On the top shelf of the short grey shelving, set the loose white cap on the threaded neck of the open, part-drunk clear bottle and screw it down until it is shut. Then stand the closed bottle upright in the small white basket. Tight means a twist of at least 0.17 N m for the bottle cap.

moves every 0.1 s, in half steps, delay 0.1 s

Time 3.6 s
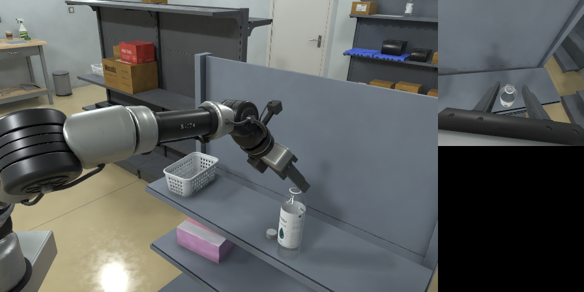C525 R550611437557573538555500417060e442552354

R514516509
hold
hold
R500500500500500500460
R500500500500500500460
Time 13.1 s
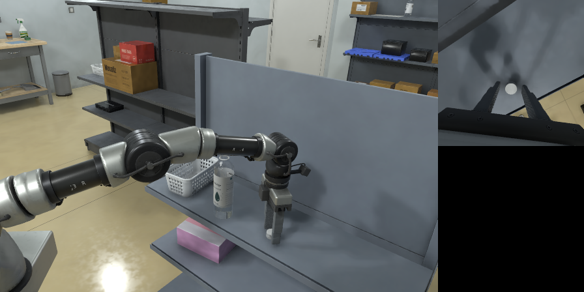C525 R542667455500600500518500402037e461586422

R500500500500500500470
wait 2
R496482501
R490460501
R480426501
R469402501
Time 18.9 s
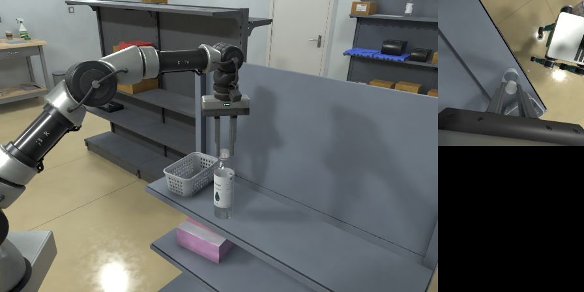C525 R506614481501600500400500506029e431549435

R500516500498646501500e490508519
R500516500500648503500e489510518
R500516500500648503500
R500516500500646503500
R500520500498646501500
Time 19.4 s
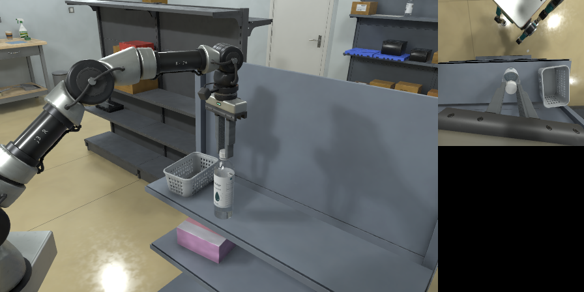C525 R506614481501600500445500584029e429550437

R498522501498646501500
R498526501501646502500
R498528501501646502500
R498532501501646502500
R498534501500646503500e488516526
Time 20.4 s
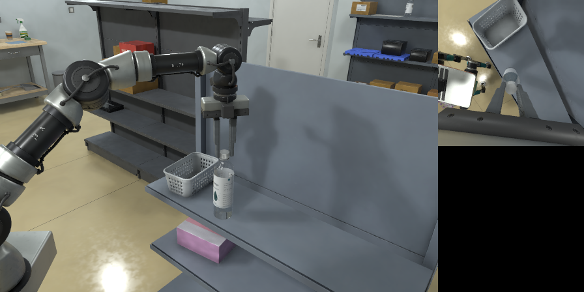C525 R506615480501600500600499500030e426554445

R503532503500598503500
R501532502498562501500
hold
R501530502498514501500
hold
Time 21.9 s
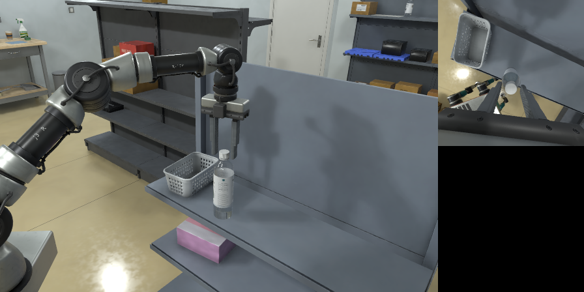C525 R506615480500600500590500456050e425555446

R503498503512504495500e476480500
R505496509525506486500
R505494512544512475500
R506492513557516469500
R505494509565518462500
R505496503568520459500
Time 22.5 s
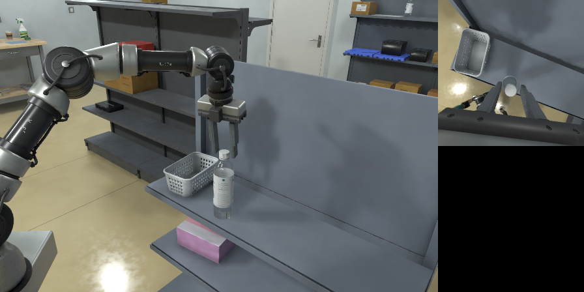C525 R507614483514596524587500451050e410539439

R500500497558518463500
R499502493543516470473
R501502492524510482500
hold
R502502499505502496500
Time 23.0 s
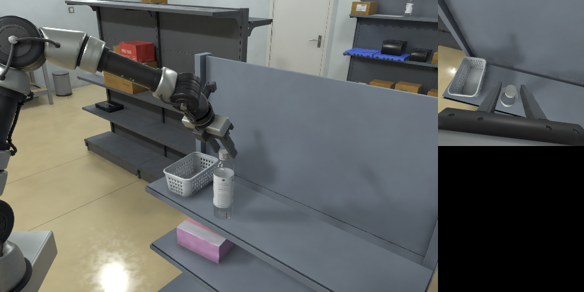C525 R507613483536578551582500442050e401528425

R500502500
hold
hold
hold
hold
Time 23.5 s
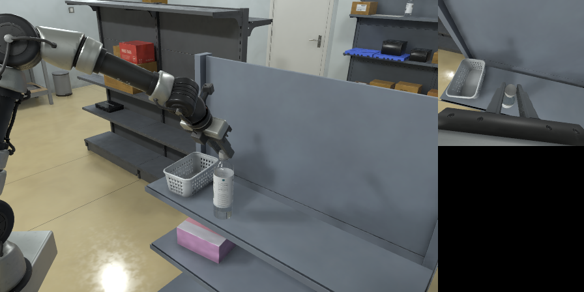C525 R507614482538576552581500441030e401527424

R500500500500500500490
hold
hold
R500480500
R498456501
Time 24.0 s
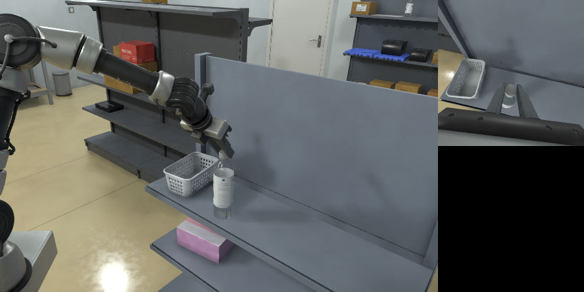C525 R507614482538576552581500441030e401527424

R495418507
R489390515500498500500e473490487
R479378531500494500500
R468378552500490500500
R451400577500484500500
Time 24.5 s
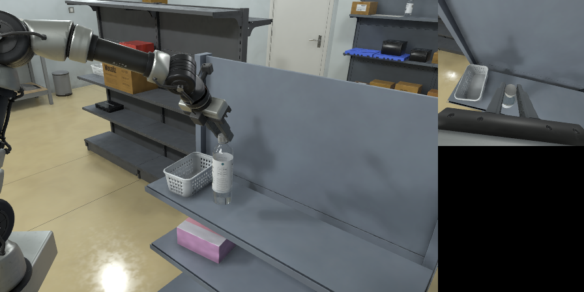C525 R505596486537577553582500443030e396525422

R439424598500480500500
R428456615501476502500
R422476624503476500500
R420492625503474500500
R420496625502474499500
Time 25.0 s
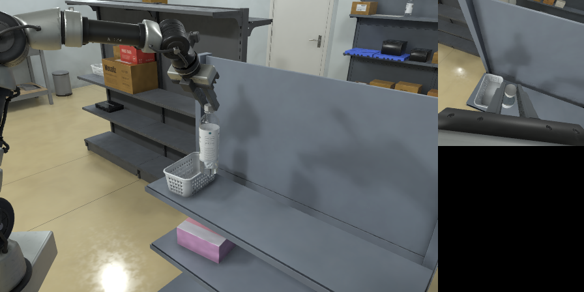C525 R492583507529577557589500455030e393526426

R427504617500476500500e495522546
R436514600500478500500e497522545
R455524571
R473530539
R489524515502496499500
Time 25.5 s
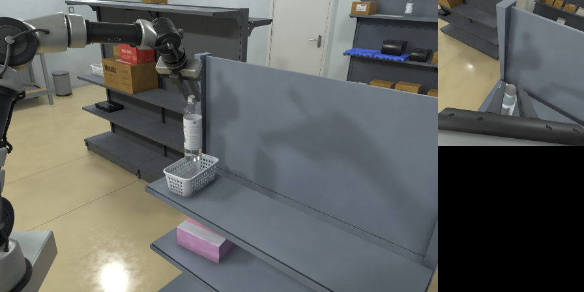C525 R479586528520577561595500469030e393530434

hold
R500504500
hold
hold
hold
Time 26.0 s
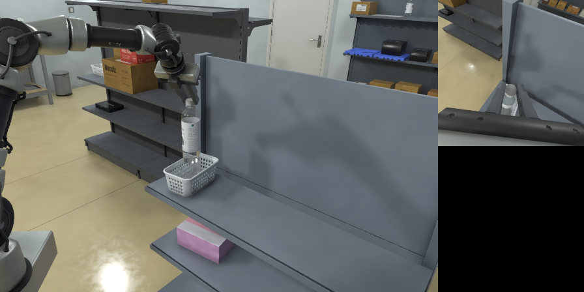C525 R478588529519576562596500470030e393530434

hold
R499516498
R499536498
R499564498
R500582500
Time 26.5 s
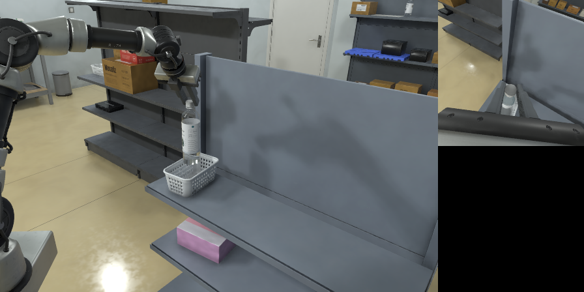C525 R478591529519576562596500470030e393530434

R500592500
R500590500
R499572498
R500552497
R500536497
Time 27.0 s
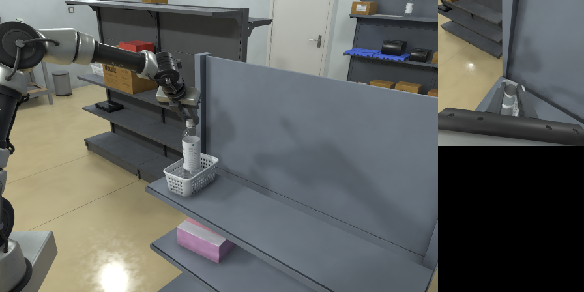C525 R478609529519576562596500470030e395532436

R500526500
R500516500
R500506500
hold
R500504500498500501500
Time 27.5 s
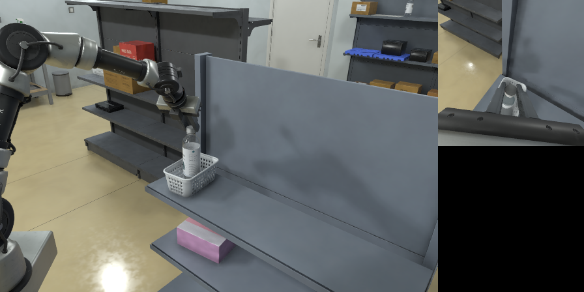C525 R478613529520576562595500470030e395532437

hold
hold
R499504498
R500500500500500500500
hold
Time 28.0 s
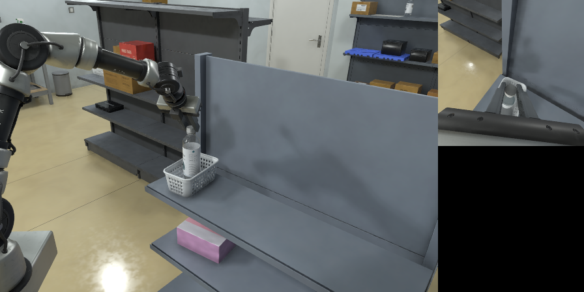C525 R478613529519576562595500470030e395533437

hold
hold
hold
hold
hold
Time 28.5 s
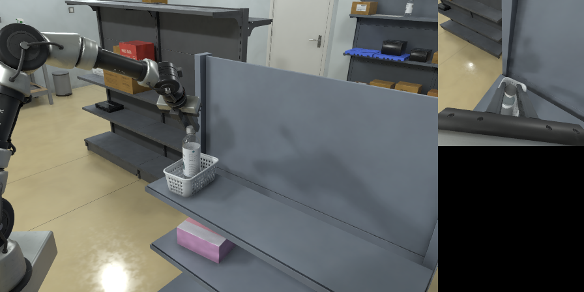C525 R478613529519576562595500470030e395533437

hold
R500500500500500500540
hold
hold
hold
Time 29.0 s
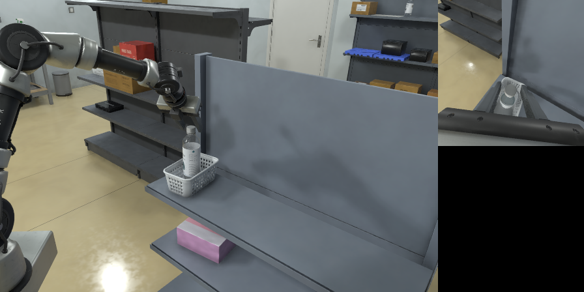C525 R478613529519576562595500470064e395533437

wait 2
R499496498
R498482494
R495460488
R494426481
R492396475
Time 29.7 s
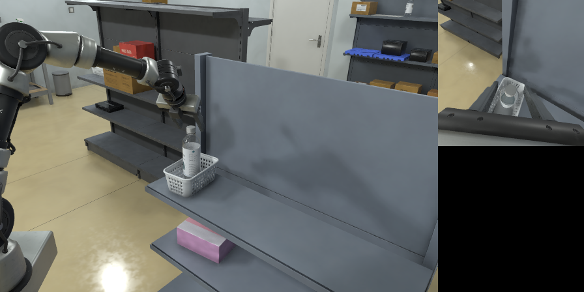C525 R478611528519576562595500470070e395532436

R489380472
R492380473
R493404477
R496430483
R498460491
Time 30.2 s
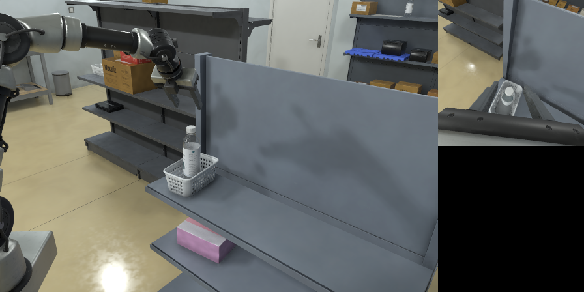C525 R476589523519576562595500470070e391527427

R499482496
hold
hold
hold
hold
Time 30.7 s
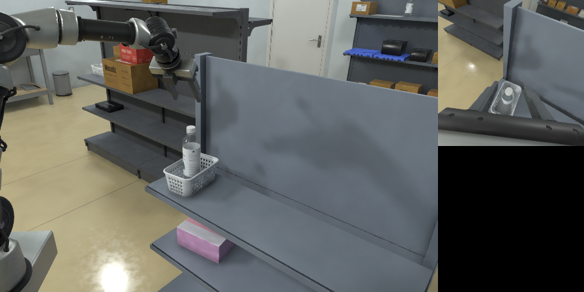C525 R476584521519576562595500470070e391526426

hold
hold
hold
hold
hold
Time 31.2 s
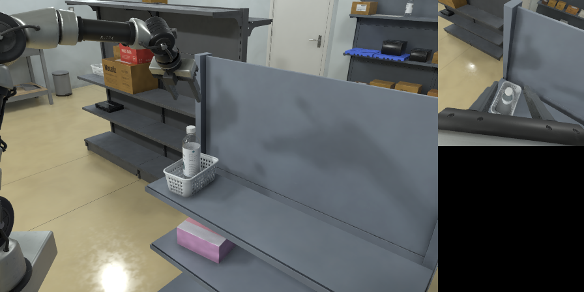C525 R476584521519576562595500470070e391526426

done
